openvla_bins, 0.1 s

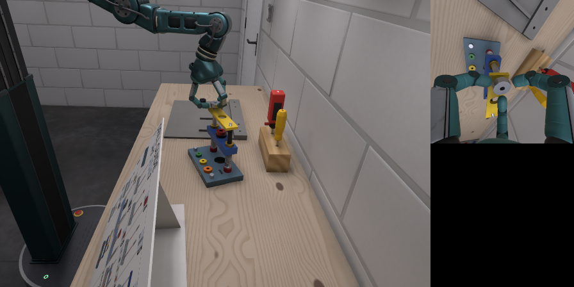R 4 -119 914, 27 83 49, 96 -23 -14, 40, tips 0 -28 136, 25 14 137, -24 14 136. Base. Camera 547, 4 -86 -51

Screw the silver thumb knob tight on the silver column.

128 127 128 130 91 106 70 128 128 128 128 128 128 128 128 128 128 128 128
